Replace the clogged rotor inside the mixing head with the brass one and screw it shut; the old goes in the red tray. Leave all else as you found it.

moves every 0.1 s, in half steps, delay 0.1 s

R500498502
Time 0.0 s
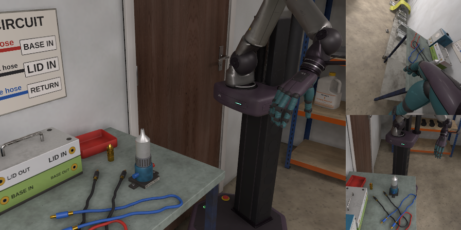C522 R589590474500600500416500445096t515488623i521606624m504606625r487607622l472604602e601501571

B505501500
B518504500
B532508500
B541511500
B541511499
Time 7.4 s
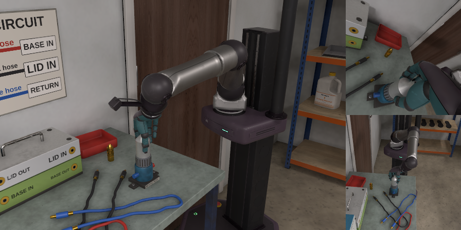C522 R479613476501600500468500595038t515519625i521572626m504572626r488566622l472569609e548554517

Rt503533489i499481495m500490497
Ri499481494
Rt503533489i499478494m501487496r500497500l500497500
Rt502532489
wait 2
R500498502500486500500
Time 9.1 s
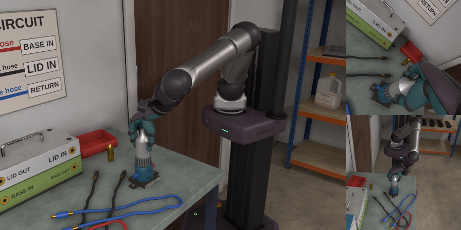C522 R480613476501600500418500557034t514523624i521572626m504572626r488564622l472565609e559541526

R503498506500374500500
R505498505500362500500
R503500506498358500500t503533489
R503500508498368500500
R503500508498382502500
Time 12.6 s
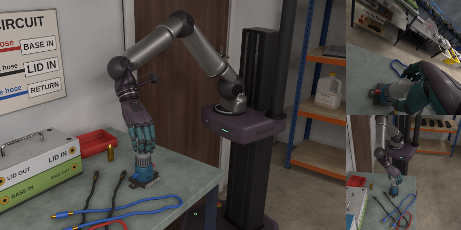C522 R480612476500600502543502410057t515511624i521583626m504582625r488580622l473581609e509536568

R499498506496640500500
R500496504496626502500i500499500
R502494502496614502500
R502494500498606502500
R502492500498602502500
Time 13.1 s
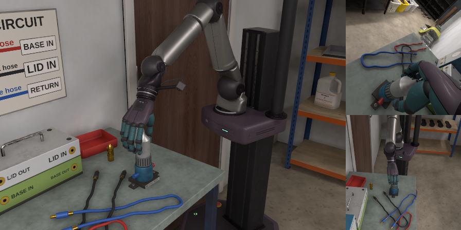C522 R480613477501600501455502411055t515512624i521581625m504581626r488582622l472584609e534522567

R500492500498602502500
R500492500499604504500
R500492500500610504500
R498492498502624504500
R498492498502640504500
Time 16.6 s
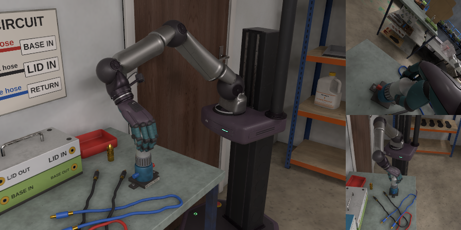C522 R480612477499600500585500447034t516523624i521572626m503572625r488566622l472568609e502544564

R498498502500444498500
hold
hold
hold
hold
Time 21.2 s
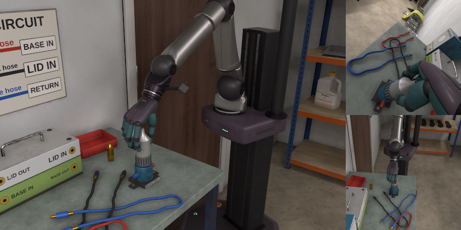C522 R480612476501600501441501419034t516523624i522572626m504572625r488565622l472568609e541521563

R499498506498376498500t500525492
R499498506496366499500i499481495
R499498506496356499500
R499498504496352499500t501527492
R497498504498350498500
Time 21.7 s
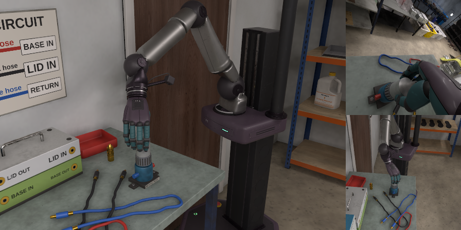C522 R480612477500600501520501402034t515523624i521572626m504572625r488565622l472568609e517529571

R497498504498348498500
R497498504498358498500
R497498504500390498500
R499500504500426498500
R498500502502460498500
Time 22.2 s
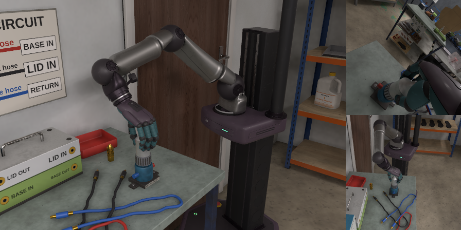C522 R480612477500600499592500460034t515522624i521572626m504572625r488565622l472568609e500549559

hold
hold
R500498502500496500500
hold
hold
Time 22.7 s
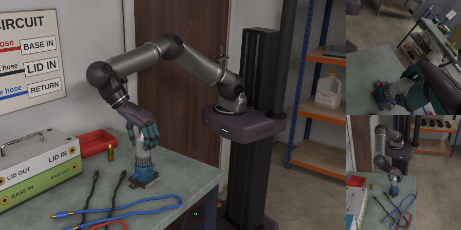C522 R479612477500600500597500477034t515523624i521572626m504572625r488565622l472568609e498554553

R500498504500512500500t501518495i499488497m500494498
R500498504500532500500t500504500i500497500m500498500
R500498504500570500500t500499500i500502500m500502500r500502500l500502500
R502498504500608500500t500497500i500503500m500504500r500504500l500504500e542412581
R502500504498636500500t500493500i499506500m500506500r500509500l500509500
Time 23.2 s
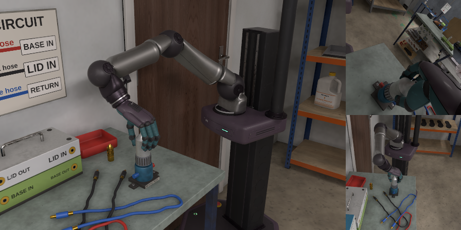C522 R479612477500600501593500463037t514521624i522573626m504573626r488566622l472568609e499550557

R502498504498648500500t501489500i499510500m500509500r500514500l501513500
R503498506498654500500i499506500m500505500l501510500
R501498506498654500500t501497500r500507500l500507500
R501498506498644500500t500501500
R500498504498632502500
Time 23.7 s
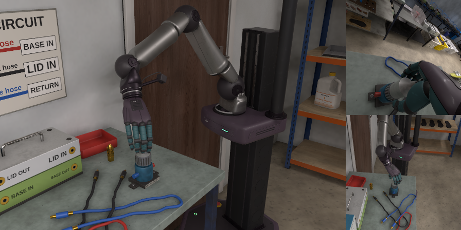C522 R480612477500600502522501402057t515510624i521582626m504582626r487581622l473582610e517530571

R500498504498620502500i500499500
R502496502498610502500
R502494500496604502500
R502492500498602502500
R502492498499606504500
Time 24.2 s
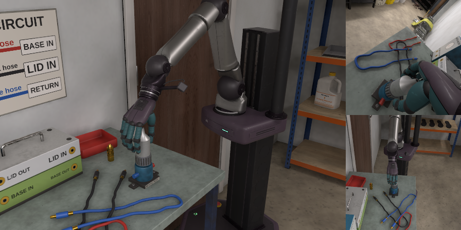C522 R480613477502600501443502418054t515512624i521581626m504582626r487582622l472584610e540521564

R502492498500610504500
R500492498500620504500
R498492500500632504500
R498492500503644506500
R500492500503652506500
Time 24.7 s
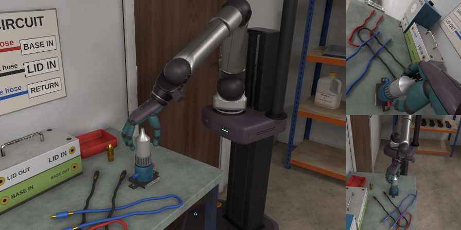C522 R480612477503600499402503481054t515512624i521581626m504582626r487582622l472584610e557525548

R502494498504654503500
R504496500504656501500
R506498499504636501500t500512500i500488500m500488500r500488500l500489500
R506500501504600500500
R506500501504548500500t500511500i500489500m500488500r500489499l500490499
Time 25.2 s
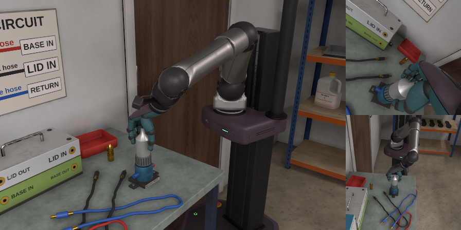C522 R479611476500600499433501574049t515514624i521579626m504579626r487579622l472581610e556543525

R506500503502490500500t500499500i500497499m500499499r500494499
R506500503500438500500t501511498i500491498m500497499r500496500l500495500
R506498503500396498500t502525493i500485496m500494497
R504498501500370500500t503534488i499480494m500491497
R504498503500356500500t502532489
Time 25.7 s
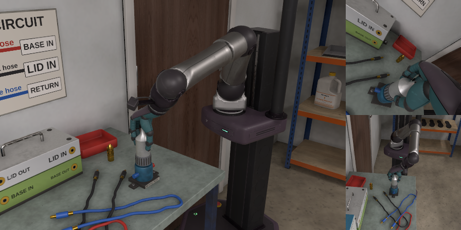C522 R479612476500600499430501571035t516521624i521572626m504571625r487566622l472569609e557542526

R504498503500350502500t502533489i499478494m501489497r500498500l500498500
R505498505500348502500
R507498505500356502500t501532489m501490497
R507498505498368502500t501530490i498480494
R505498505498380502500t500526492i498481495m501491498
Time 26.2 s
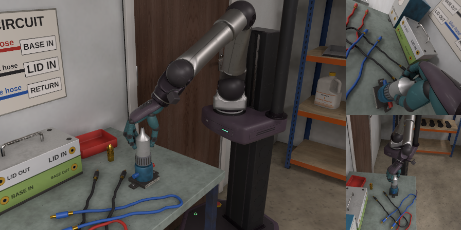C522 R480612476502600500402502481034t516522624i522572626m504571625r487564622l472566609e557525548

R505498505498388502500t500524493i499482496m501491498
R503498508498394502500t499523494
R503500508498398502500t499522494
R501500506498394500500t500521494i498482495m501491497
R501500506498386500500t500520495i498483496
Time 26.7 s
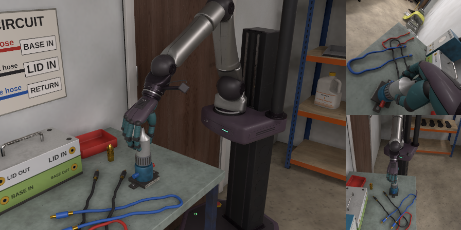C522 R480612476500600501442501418034t515523624i522573626m504572626r487564622l472566609e541521564

R501498506498376498500i499482495
R501498506498364498500t501524493i499481495m501490497
R499498506498356496500t502526492i499480495
R499498506496350497500t503527492m501490497
R499498506498348496500
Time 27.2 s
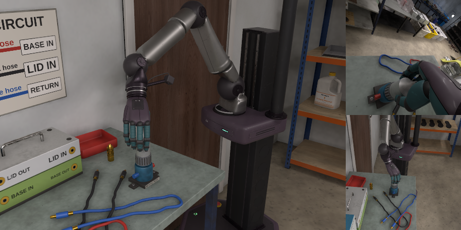C522 R480612477499600502522502402034t514522624i521572626m504572625r487564622l472566609e517529571

R497498504498348498500
R497498504498362498500
R499498504500396498500t502526492i499482495
R499498504500432498500t501525493m501491498
hold
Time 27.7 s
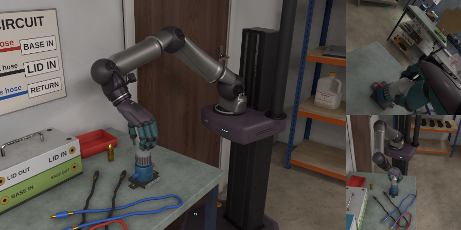C522 R480611477500600499592500462034t515522624i522572626m504571625r487564622l472566609e499550558

R500500504500482500500t501524493i498483495
Rt502523494i498483496
Rt502522494m500491497
Ri499484496
hold
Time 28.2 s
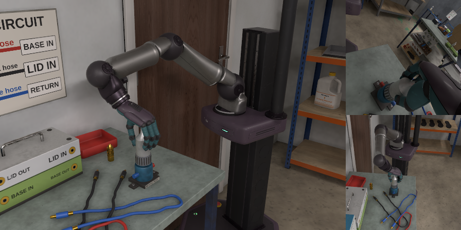C522 R479611477500600500597500477035t515522624i521572626m503572626r487564622l472566609e499554554

R500498504500506500500t501513497i499490498m501495499
R500498504500518500500t500502500i500498500m500499500
R500498504500542500500t500498500i500502500m500502500r500502500l500502500
R500498504500582500500t501497500i500504500m500504500r500504500l500504500e526432563
R502498504500616500500t501493500i500508500m500508500r500510500l500511500
R502496504500640500500t501490499i500509499m500509499r500515500l500514500
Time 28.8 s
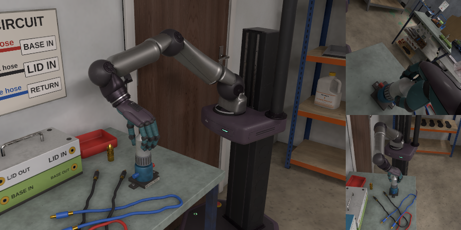C522 R480612477500600500591500459040t514519624i521575626m503574626r487566622l472568609e500549558

R503498506500650500500t500494500i500506499m500506499r500513500l501511500
R503498506498656500500i500502499l501507500
R500498504498652500500i500499500m501500500
R500498504498640500500t500501500
R500496504498628502500
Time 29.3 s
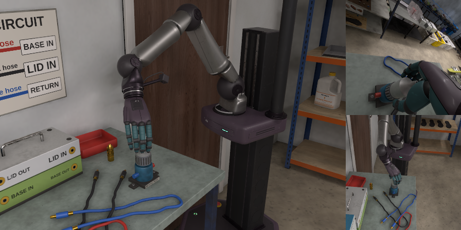C522 R480612477501600502516502401056t515511624i521582625m504582625r487582622l473584610e518529571

R500496502496618502500
R502494500497610504500
R502492500496604502500
R502490498498604502500
R502492498498606502500
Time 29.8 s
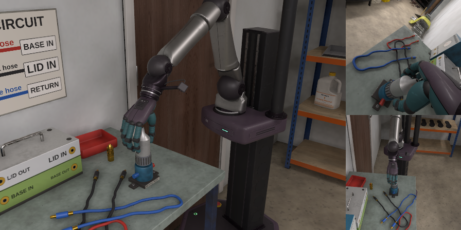C522 R480612477502600501439502420054t515512624i521581625m504582625r487582622l473584610e541521564

R500492498500612504500
R500492498501624506500
R498490500503638506500
R500492500503648506500
R500492500503652506500
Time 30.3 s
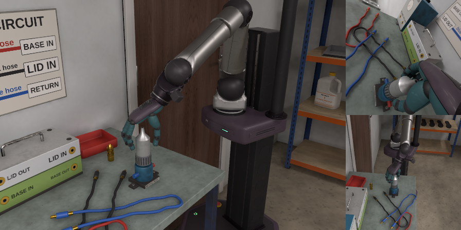C522 R480612477503600500401503487054t515512624i521581625m504582625r487582622l473584610e557525547

R502494498502654504500
R504496500502652502500t500504500i500496500m500497500r500496500l500498500
R506500499502626500500t500512500i500488500m500488500r500488500l500490500
R506500501504588500500t500512500i500488500r500488500
R506500501502530500500t500504500i500496500m500496500r500495500
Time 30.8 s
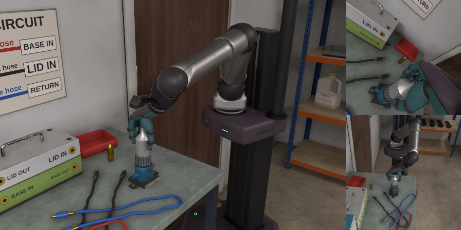C522 R479611476500600499437501577046t515516624i521577625m504578625r487577622l473580610e555544524

R504498503502474500500t502509498i499497499r500499500l500497499
R504498503500424500500t503521494i499490497m500498498
R504498503500388500500t503531490i499484496m500494498
R504498503500366500500i500483496m500494498
R505496505500354500500t501531490i499479495m500491498r500497500l500497500
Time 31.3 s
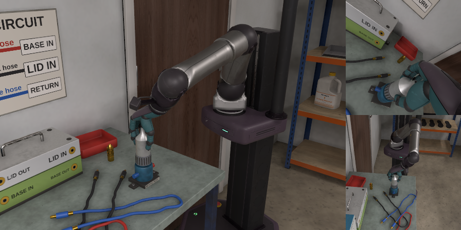C522 R480611476500600499426501567035t516523624i521573625m504573625r487571622l473573609e558541527

R505498505500350502500r500496500
R505498505500350502500
R505498505498358502500
R505498505498372502500
R503498506498384502500
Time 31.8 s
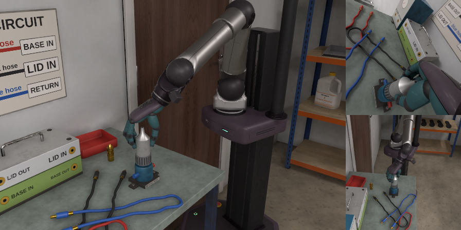C522 R480611476502600500403502475034t516523624i520573625m504572625r487567622l473570609e556524549

R503498506498392502500
R501498506498396502500
R501500506498396500500
R501500506498390500500
R501498506498384498500t500530490i500478494
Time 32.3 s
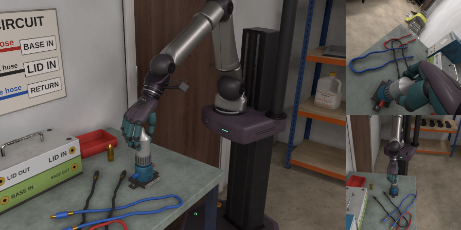C522 R480611477500600501446501416034t515524624i520574626m504573625r487567622l473570609e540521565

R501498506496372499500
R499498504496362499500
R499496504496354499500
R499496504496350497500
R498494502498350496500
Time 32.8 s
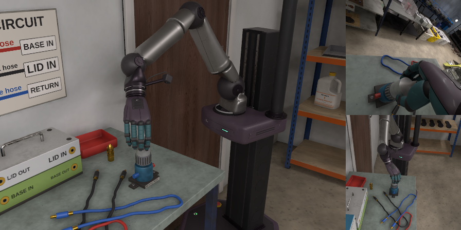C522 R480611477499600501528501404034t512523624i521573625m504573625r487567622l473570609e516530571

R498492502498350498500
R498492502500370498500t504530490
R498490502500404498500
R500488504500442498500
R500492504500470498500t505529490i499480494
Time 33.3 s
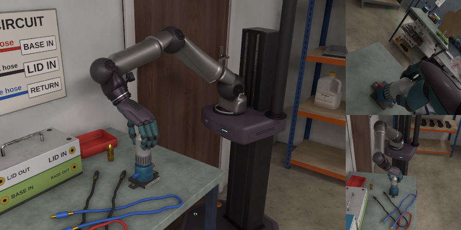C522 R479610477500600500593500464034t512523624i521573625m504573625r487567622l473570609e500550557

hold
hold
hold
Rt505527491i499480495m500494498
hold
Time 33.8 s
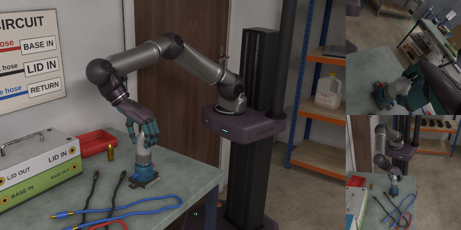C522 R479610477500600500597499477033t513524624i521574625m504571625r487567622l473570609e499553554

R500486504
R500466504500502500500
R500434504500512500500t505526492
R502406502500528500500
R504388503500544500500m501495499
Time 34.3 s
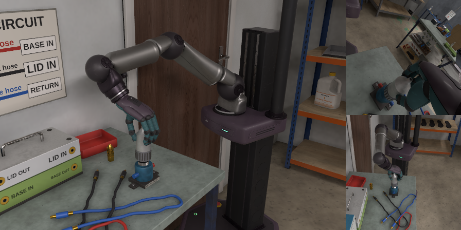C522 R479606477501600500597499475033t513524624i522574626m503570624r487567622l473570609e500552554

R506384503500556500500
R524404501500562500500
R552434498500566500500
R584470492500572500500
R606498491500580500500
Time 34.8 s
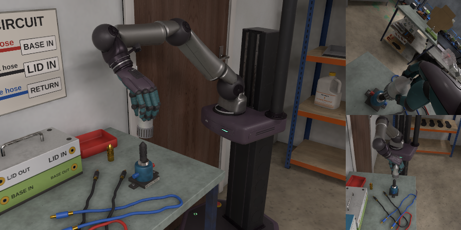C522 R482587476500600500582500443033t514524624i522574626m504570625r487567622l473570609e507540562

R614524492500586500500
R610542492498584500500t505525493
R588566495498580500500
R558590499498574500500
R531612502498560500500
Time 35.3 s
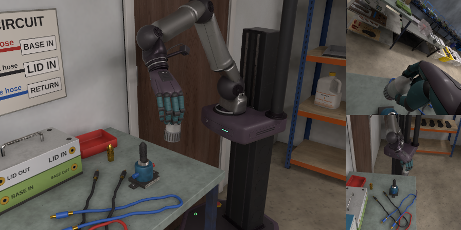C522 R503591474500600500540500408033t515524624i522574626m504570625r487567622l473570609e528523575

R514626502498546500500
R506626503498528500500
R504614503500516500500
R502592504
R502568504
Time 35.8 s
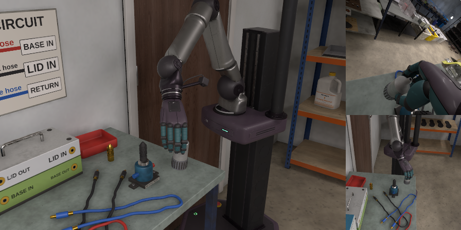C522 R507614474501600500511500401033t515524624i522574626m504570625r487567622l473570609e530522573

R502544504t503524493i499480495m500497499
hold
R500508504
hold
hold
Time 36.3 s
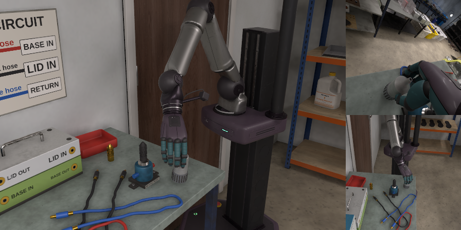C522 R507624474501600500509500400033t515524624i522574626m504570625r487567622l473570609e526524571

hold
R500504502500500496500
R498510502499498492500
R496514502499498490500
R494514503499498488500t502519495i498485497
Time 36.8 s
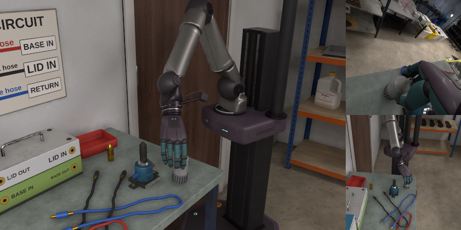C522 R507625474503600500510500400033t515524624i522574626m504570625r487567622l473570609e525525570

R496510502t501506499i499495499m500499500
Rt500499500i500501500m500501500r500501500l500501500
Rt500497500i501503500m500503500r500504500l500504500
Rt501495500i501505500m500505500r500506500l500506500
Rt501485500i500514500m500514500r500514500l500516500
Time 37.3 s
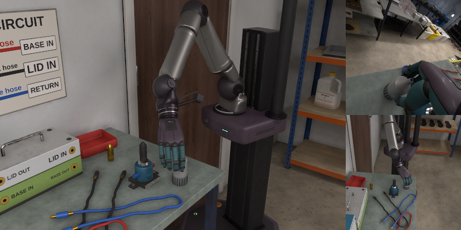C522 R506627474507600500511499401038t514521624i522576626m504573625r487569622l473572609e521527570

Rt501487500i499509500m500511500l500513500
Rt500492500i499503500r500511499
Rt500499500l500502500
Rl500501500
hold
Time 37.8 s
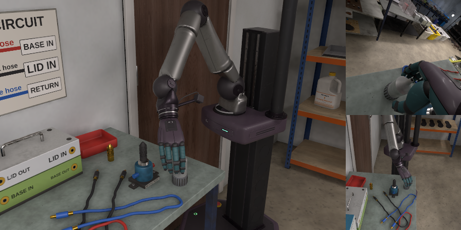C522 R506627474507600500511499401060t515509624i521585626m504584625r487585621l472587609e521527570

hold
R500472504e522488501
R500442504t500505500i500495499m500494500r500495500l500494500e537480507
R500406502i500490499m500490500e552470516
R500384504500504500500t500505500i500495500m500495500r500495500l500495500e559468523
R492376503502514502500t500504500i500495500m500495500r500495500l500495500
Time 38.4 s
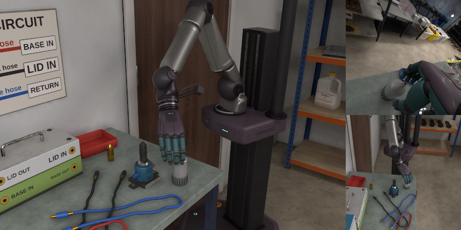C522 R506618474507600500511499401049t515513624i521578625m504577625r487581621l473581609e526525572

R482382504502528504500t500504500r500495500
R455408508502542504500t500504500r500496500
R425438511503552506500t500502500
R401464512503560506500t500507499i500496500m500498500
R389482514501564508500t500503500i500499500m500499500
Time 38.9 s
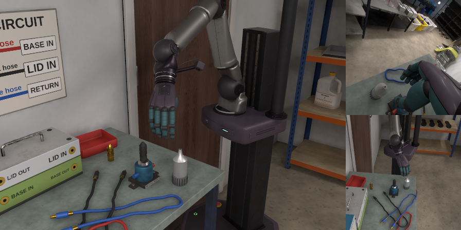C522 R498599475505600500487501401041t515518624i521575625m504574625r487575621l472577609e537519575

R399510513501560508500t499500500m500501500
R417538512501554508500t500498500i500502500
R447564509501540506500m500501500
R473578507500526504500t500499500
R489574505
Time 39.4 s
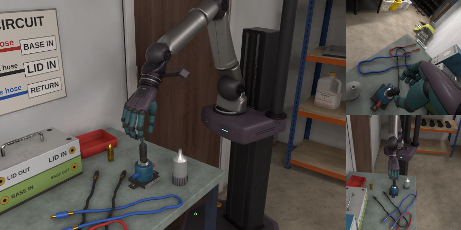C522 R481604476501600500452500412040t515520624i521574625m504575625r487575621l472577609e538520570

R497558504500506502500t500504500i500496500m500495500r500496500l500495500
R498536502
R502518502t500504500i500496500m500495500r500496500l500495500
Rt500504500i500496500m500495500r500496500l500495500
Ri500496500m500495500r500496500l500495500
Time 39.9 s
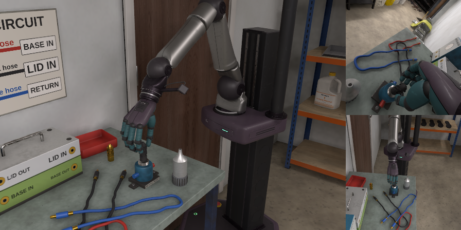C522 R480614476500600500449500414031t515523624i521570625m504569625r487571621l472571609e536522566

Rt500503500i500496500m500495500r500496500l500495500
Rt500504500i500496500m500495500r500496500l500495500
Ri500496500m500495500r500496500l500495500
Rt500504500i500496500m500495500r500496500l500495500
Rt500504500i500496500m500501500r500496500l500495500
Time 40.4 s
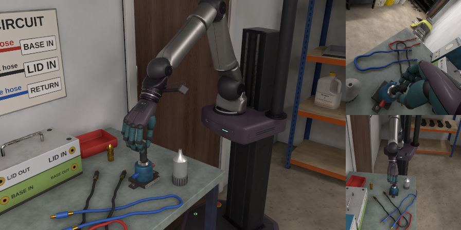C522 R480614476500600500449500414019t515528624i521564625m504562625r487564621l472563609e536522566

Rt500502500i500496500m500501500r500496500l500495500
Rt500499500r500496500l500495500
Rt500506498i500497499m500496499r500495500l500499500
Rt501511497i499496498m500495499
Rt500508498i499498499m500497499
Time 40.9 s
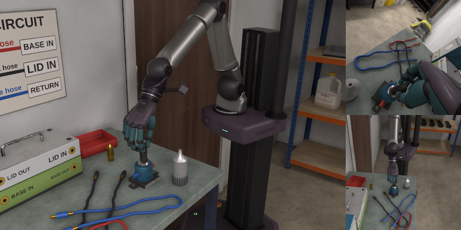C522 R480614476500600500449500414016t515530624i521561625m504562625r487558621l472557609e536522566

Rt500508498i500496499m501497499
Rt500509498i500495499m501496499
Rt501510497i500494498
Rt501511497m500495498r500499500l500499500
Ri499494498
Rt500511497
R500496504t500512497i500493498m500495498
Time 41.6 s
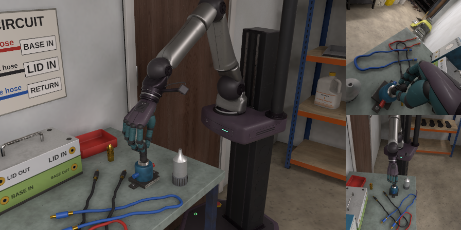C522 R480614476500600500449500414015t516531624i521561625m504561626r487556621l472557609e536522566

R500480504i500493498
R500460504
R499434504500502500500t500513496m501494498
R495418509500506500500
R481422525500510500500t501514496i499492498
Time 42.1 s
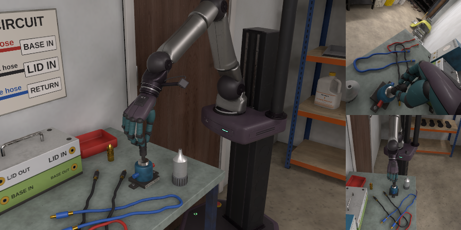C522 R480608476500600500448500414015t515532624i521561625m504561626r487556621l472557609e538521568

R465438541500514500500m500493497
R445466561500518500500i499492497
R431490577500524500500
R417508595500530500500
R404518607500536500500
